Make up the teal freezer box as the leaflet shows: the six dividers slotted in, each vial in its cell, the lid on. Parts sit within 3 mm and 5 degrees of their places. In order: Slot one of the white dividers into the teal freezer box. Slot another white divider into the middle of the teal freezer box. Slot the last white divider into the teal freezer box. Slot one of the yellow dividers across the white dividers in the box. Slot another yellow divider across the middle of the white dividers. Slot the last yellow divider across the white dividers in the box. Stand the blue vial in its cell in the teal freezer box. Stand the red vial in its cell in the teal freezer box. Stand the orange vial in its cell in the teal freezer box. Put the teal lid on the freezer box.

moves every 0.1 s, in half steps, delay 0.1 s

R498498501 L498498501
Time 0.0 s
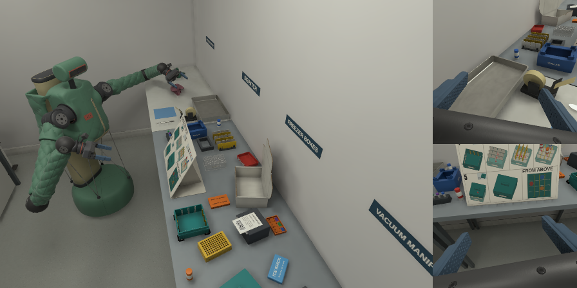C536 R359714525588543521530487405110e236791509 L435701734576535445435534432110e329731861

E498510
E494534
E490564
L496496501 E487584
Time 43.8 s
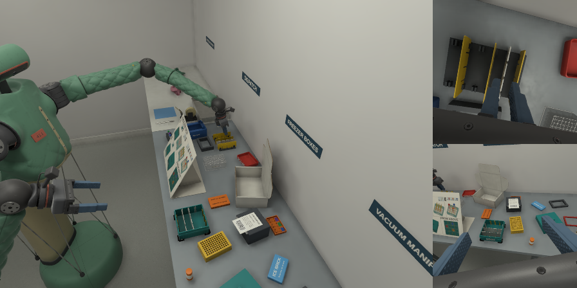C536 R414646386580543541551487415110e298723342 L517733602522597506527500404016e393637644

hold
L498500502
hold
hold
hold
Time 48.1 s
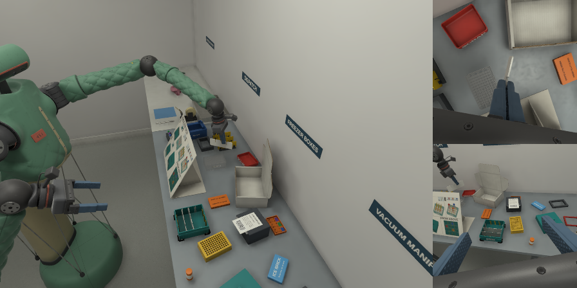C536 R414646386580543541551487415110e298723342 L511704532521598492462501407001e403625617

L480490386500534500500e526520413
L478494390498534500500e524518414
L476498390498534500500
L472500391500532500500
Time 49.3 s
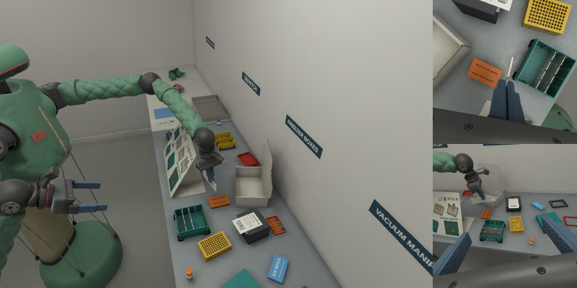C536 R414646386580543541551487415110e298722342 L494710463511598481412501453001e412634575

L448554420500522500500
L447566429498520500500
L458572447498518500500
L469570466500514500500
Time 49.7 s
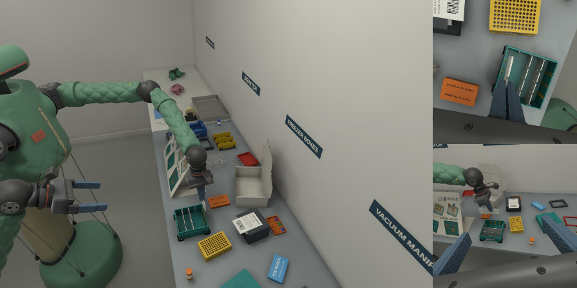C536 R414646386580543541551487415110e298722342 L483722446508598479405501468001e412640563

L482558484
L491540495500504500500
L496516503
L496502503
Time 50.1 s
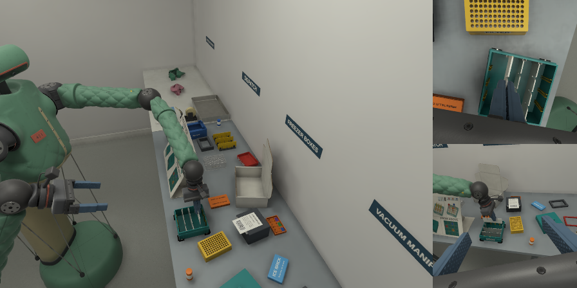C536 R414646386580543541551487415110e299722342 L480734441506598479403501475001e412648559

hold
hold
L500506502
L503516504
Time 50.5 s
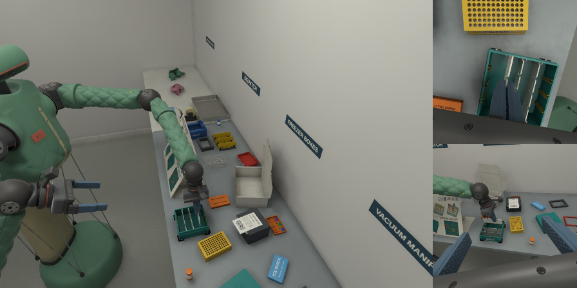C536 R414646386580543541551487415110e298722342 L479735441506598479403500475001e412649558

L503520504
L501518504500498498500
L498522502
L496532503
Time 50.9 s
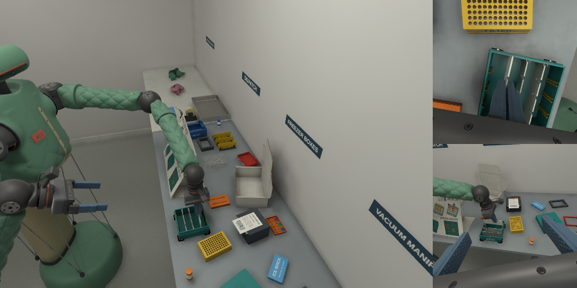C536 R414646386580543541551487415110e298722342 L480739441506598479403501474001e412651557

L497538505498500500500
L499538504
L499546506
L499554506
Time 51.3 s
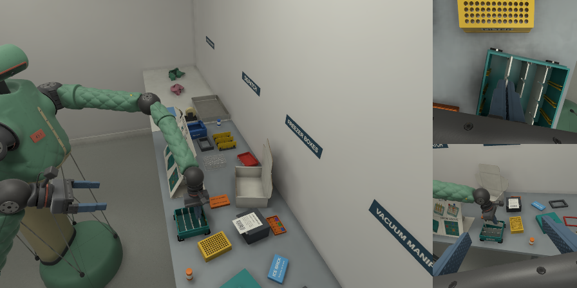C536 R413645386580543541551486415110e298722342 L480743440507597478403501475001e412654557

L499552506
hold
hold
hold
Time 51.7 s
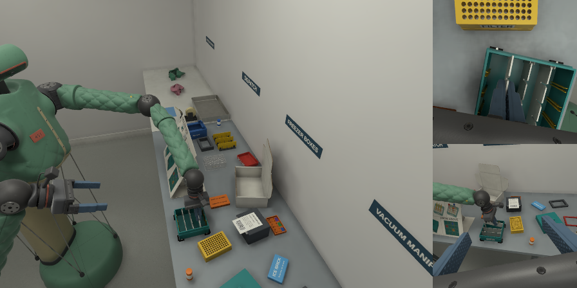C536 R414646386580543541551487415110e299722342 L480746441506597478403501474001e412656556

L499516504
L499502504
L499490504500500500500
L499476504498500498500
L499466504489500495500
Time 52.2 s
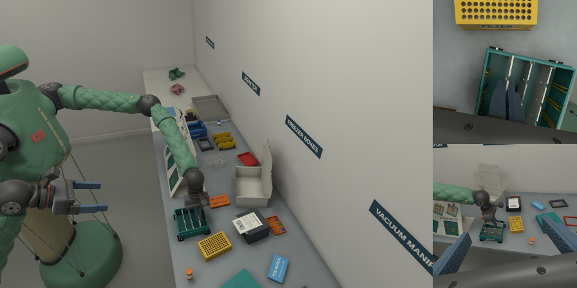C536 R414646386580543541551487415110e299722342 L480746441506597478403500474001e412656557

L497464505479500493500
L497470505475500491500
L499474504475498493500e501516534
L498480500479498495500
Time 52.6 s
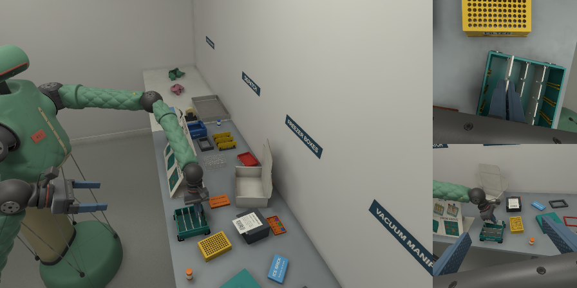C536 R414645386580543541551487415110e299722342 L480740441509594467403501474001e413655566

L498486500485500496500
L498492500
hold
hold
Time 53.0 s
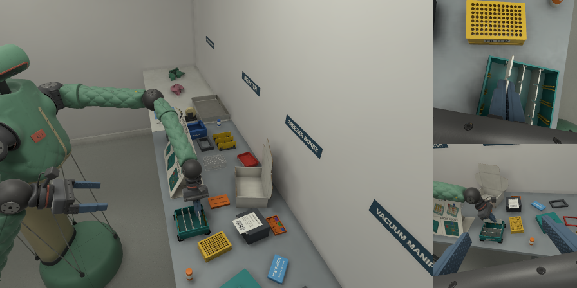C536 R414646386580543541551487415110e298722342 L480738441512589457403500474001e413655572

hold
hold
hold
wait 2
L496496503e499498478
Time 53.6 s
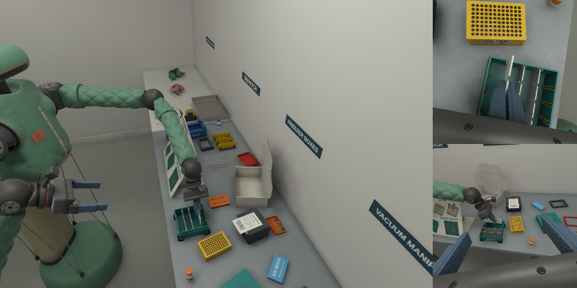C536 R414646386580543541551487415110e298722342 L480738441512589457403500474001e413655572

Le500474470
Re507504503 Le498452460
Le497448450
Le495448448
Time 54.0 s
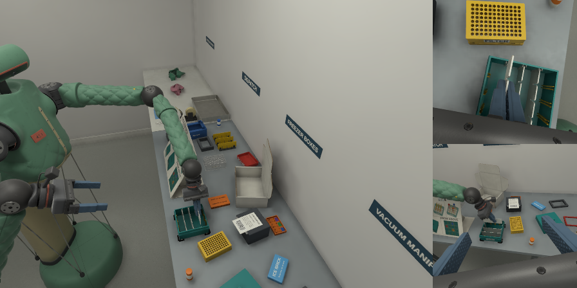C536 R414646386580543541551487415110e298722342 L480738441512589457403500474001e413647570

Le493456449
Le491460449
Le490468447
Le490474445
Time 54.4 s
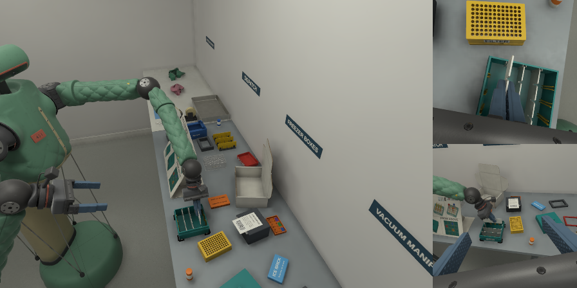C536 R414646386580543541551487415110e298722342 L480738441512589457403500474001e411633562

Le488476445
Le491488453
hold
hold
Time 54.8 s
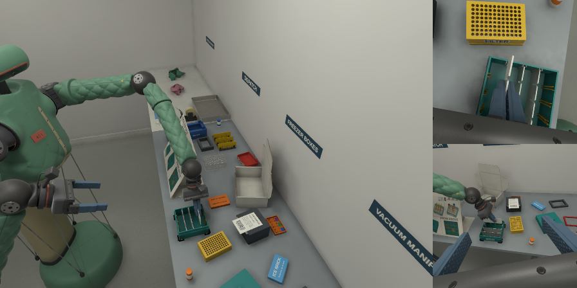C536 R414646386580543541551487415110e299722342 L480738441512589457403500474001e408623554

hold
hold
L498500502
L496504501
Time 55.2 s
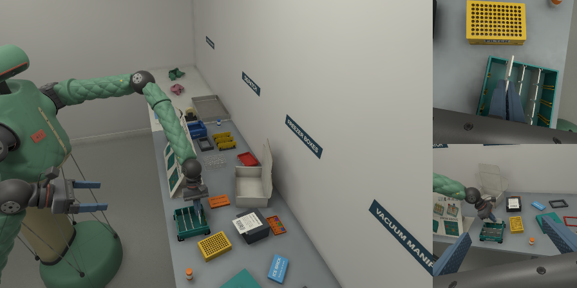C536 R414646386580543541551487415110e299722342 L480738441512589457403500474001e408622554

L496508501500498500500e507540491
L496508501e507542495
L498508502e509544491
L498506502e507540491
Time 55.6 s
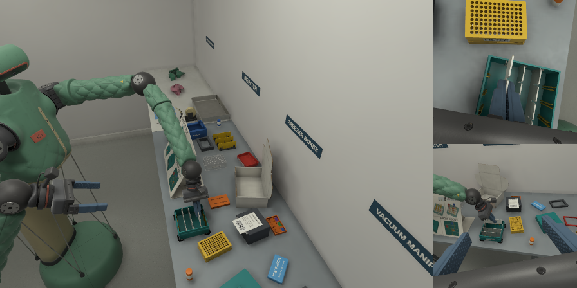C536 R414646386580543541551487415110e299722342 L480740441512590457404500473001e409625554

L498508502e507544493
L498508502e507544493
L496510503e505542493
L496508503e507542489
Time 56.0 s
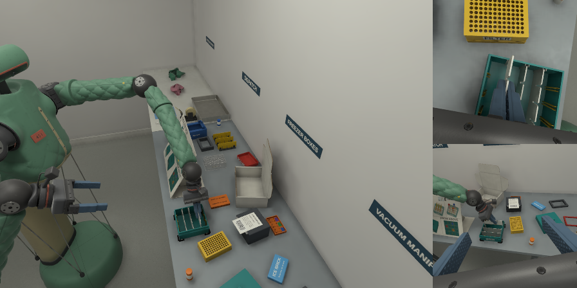C536 R414646386580543541551487415110e298722342 L480742441512590457404500473001e410628555

L498508502e505540489
L498506502e504536487
L498508502e504538487
L498508502
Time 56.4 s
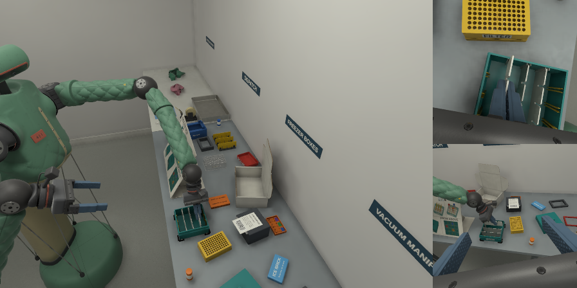C536 R414646386580543541551487415110e299722342 L480745441512590457404500473001e410631555

L496510503
L498508502
L498508502
L498508502
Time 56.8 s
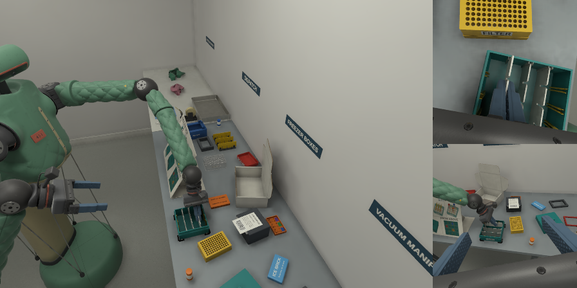C536 R414646386580543541551487415110e299722342 L480747441512590457404500473001e410633555

L496508503
L498508502
L498508502
L498508502
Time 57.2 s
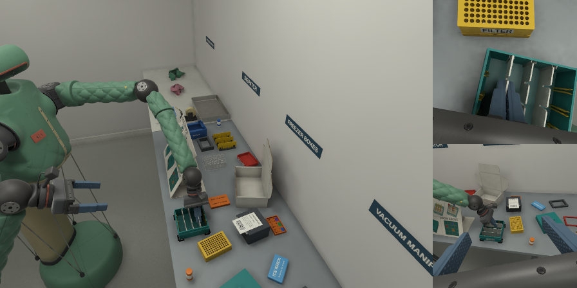C536 R414646386580543541551487415110e299722342 L480750441512590457404500473001e410635555

L496508503
L496508503e503538490
L498508502e503540490
L498504502e503538490
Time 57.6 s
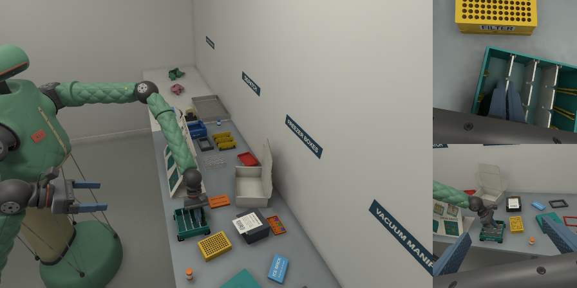C536 R414646386580543541551487415110e299722342 L480752441512590457404500473001e411637555

L496496503e500524488
hold
hold
L498496502
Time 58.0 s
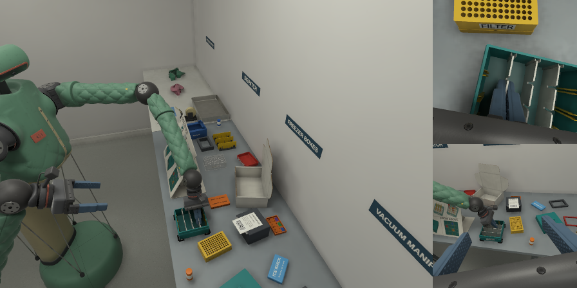C536 R414646386580543541551487415110e299722342 L480753441512590457404500473001e411637555

hold
hold
L498496502500500500515
L498496500
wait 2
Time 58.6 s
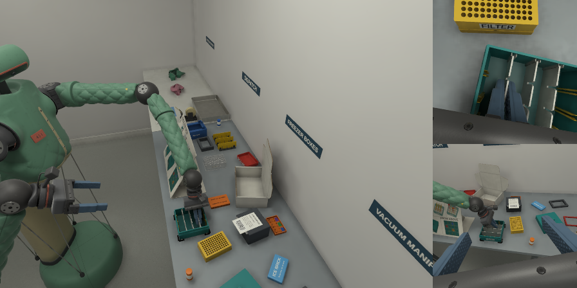C536 R414646386580543541551487415110e299722342 L480753441512590457404500473015e411637555

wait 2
L498480502
L498460502
L498432502
L497416507
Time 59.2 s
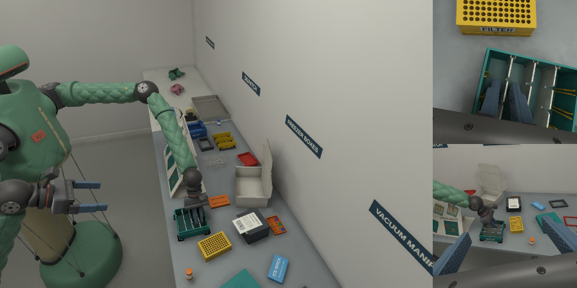C536 R414646386580543541551487415110e299722342 L480749440512590457404500473016e411635555

L508400517
L518396530
L533402546
L542414555500500500500
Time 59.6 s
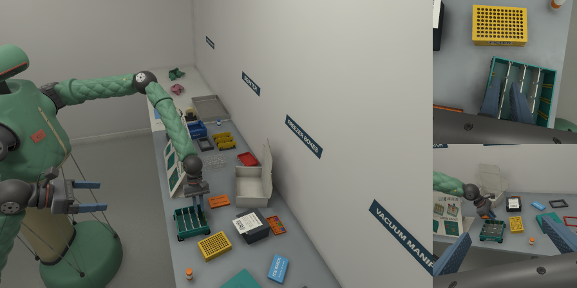C536 R414646386580543541551487415110e299722342 L482731443512590457404500473016e409624561

L552424565e502498528
L557430571
L553440577500498500500
L551450586500492500500
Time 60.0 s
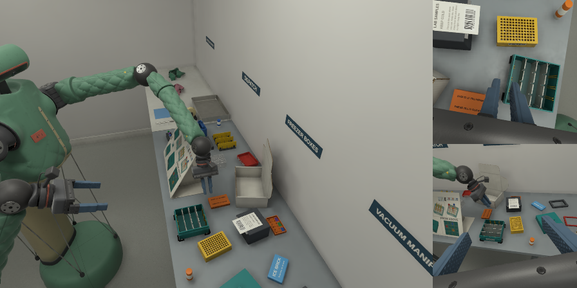C536 R414646386580543541551487415110e298722342 L493715456512590457404500473016e409618571

L542460595500484498500
L533470604499478496500
L526478611499472496500
R496496503 L518488615498468498500e493498564
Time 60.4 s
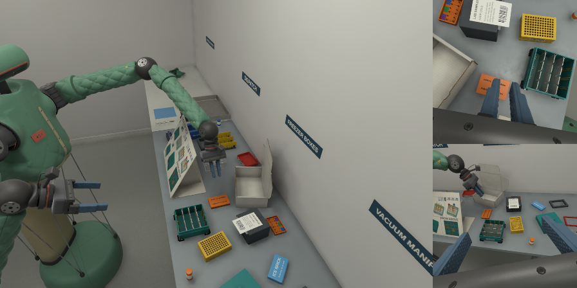C536 R414646386580543541551487415110e298722342 L502707475518589459407501463016e407614584

L514494615498464498500e492510574
L510500612497462496500e492514572
L509502606499462496500e492522570
L506504602499462496500e492532570
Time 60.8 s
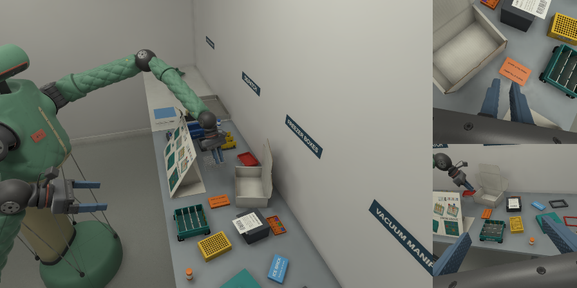C536 R414646386580543541551487415110e298723342 L506706498529588463419502441016e404610601

L506508602499460496500e491534566
L504510600497460496500e490532560
L503510594497462496500e491536554
L503512594497462496500e491538552
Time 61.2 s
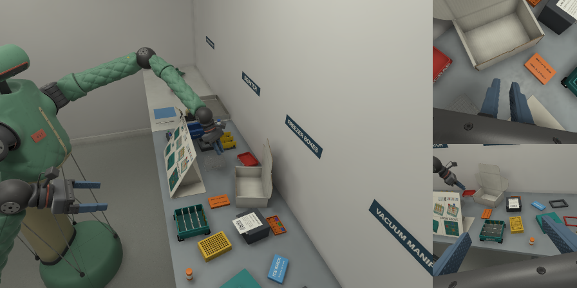C536 R414646386580543541551487415110e298723342 L508708519541587472438503421016e400613618

L504516598497460496500e493548551
L504518598498460498500e494540541
L506520596498462498500e492528531
L504520596499462496500e493540535
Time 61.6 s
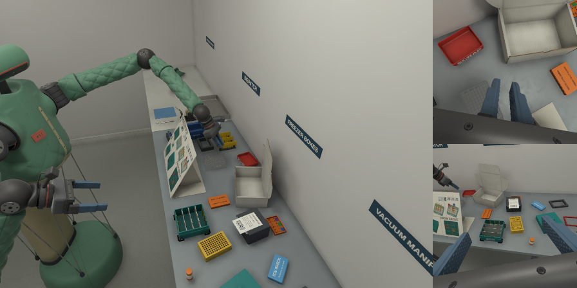C536 R414646386580543541551487415110e298723342 L509711539549586483463503407016e396619631

L504524600499462496500e493544535
L504528602497462496500
L506530602497462496500
L507536608499462496500e495544525
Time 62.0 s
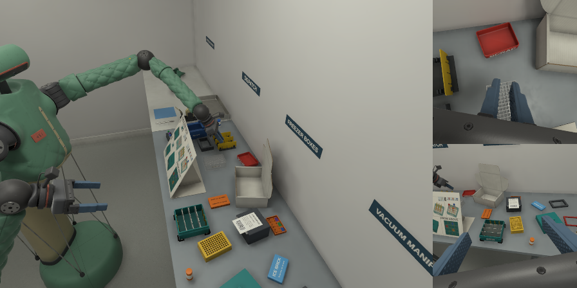C536 R414646386580543541551487415110e298723342 L510717559554584496489502401016e392624641

L507542604499464496500e496560527
L509546606500468498500e495556523
L510546596498472498500e501546510
L510542581500478498500e504534501
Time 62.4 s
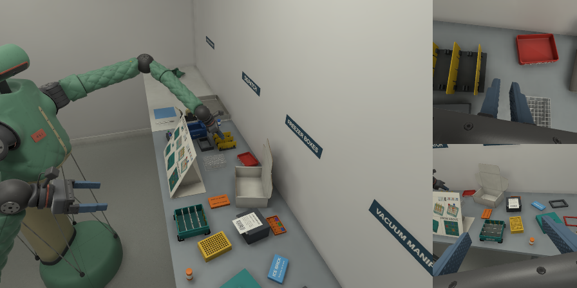C536 R414646386580543541551487415110e298723342 L512726580555583509515501401016e389632649

L506532556500486498500e507526495
L503520538500492498500
L501508518500496498500
hold
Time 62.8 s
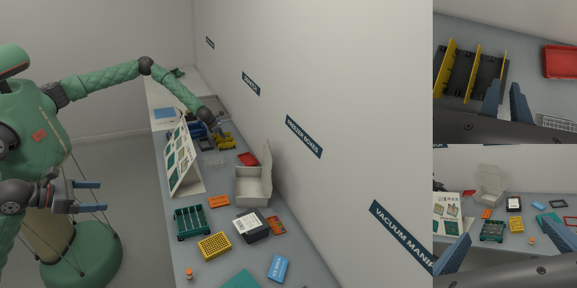C536 R414646386580543541551487415110e298723342 L514733593554583515526500403016e388636651

hold
L509506505
L520518509
L530532512498498502500
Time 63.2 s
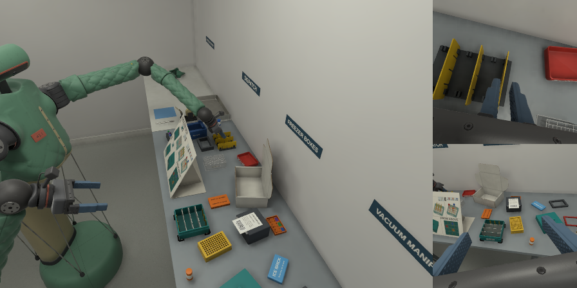C536 R414646386580543541551487415110e298723342 L515734594555582515527500404016e388637651

L536538511
L532542510
L520536509
L509530507
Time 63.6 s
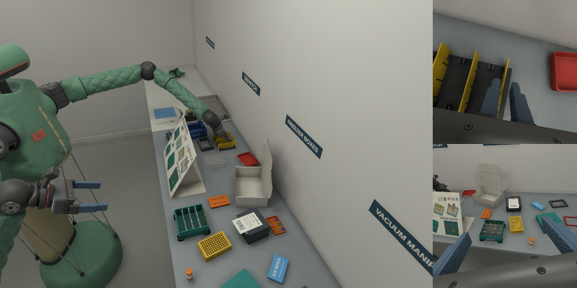C536 R414646386580543541551487415110e298723342 L522742596553583515528500404016e392643646

L505522503
L501512504
hold
hold
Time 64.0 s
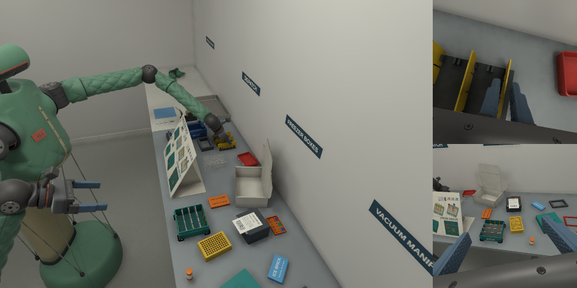C536 R414646386580543541551487415110e298723342 L524748596554583515528500404016e393647644

L498498502500500500484
hold
hold
hold
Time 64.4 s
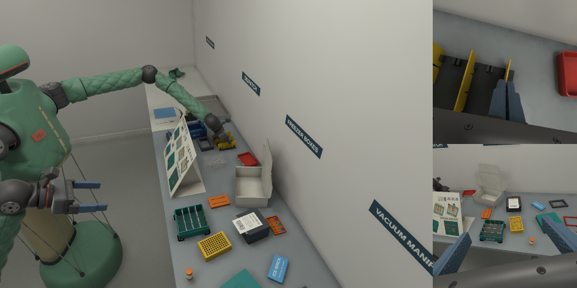C536 R414646386580543541551487415110e298723342 L524748596554583515527500404001e394647644

hold
hold
L498480502e510494482
L496460501e508486487
L496430499
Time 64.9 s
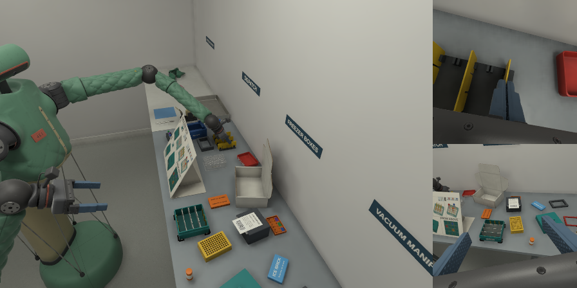C536 R414646386580543541551487415110e298723342 L524747596553583515527500404001e394646644

L493416495
L490404475
L483410450e509462479
L479422424e515462465
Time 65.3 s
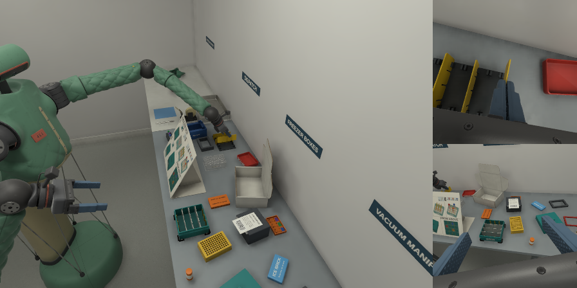C536 R414646386580543541551487415110e298723342 L523731594554583515527500404001e391638646

L477436408e520470457
L474452401e527480448
L475458398e528484443
L475466396e531488437
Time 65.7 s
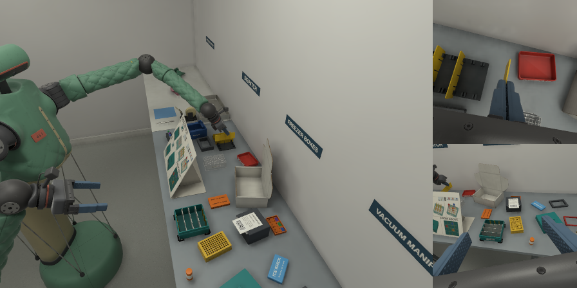C536 R414646386580543541551487415110e298723342 L519718576554583515527500404001e393629641

L477468394e533488431
L477472394
L480474390
L483478391
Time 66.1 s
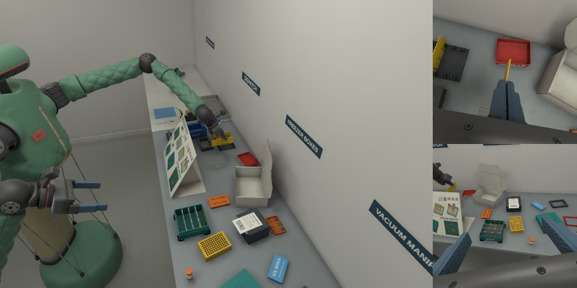C536 R414646386580543541551487415110e298723342 L515711554554583515527500404001e398625630

L484478389e532498413
L487478393e531500409
L489478393e529504407
L491480392500502500500e527508405
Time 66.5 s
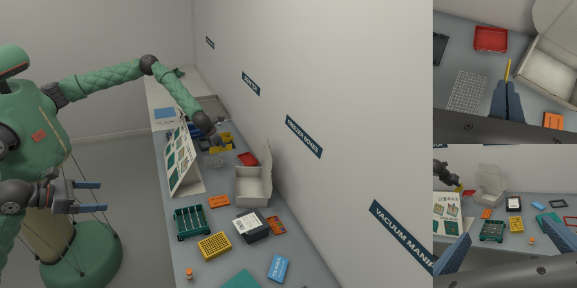C536 R414646386580543541551487415110e298723342 L512707531553583516528500404001e403622615

L490480390e526510399
L491482392e524512396
L489484393e520514396
L483488391e517516395
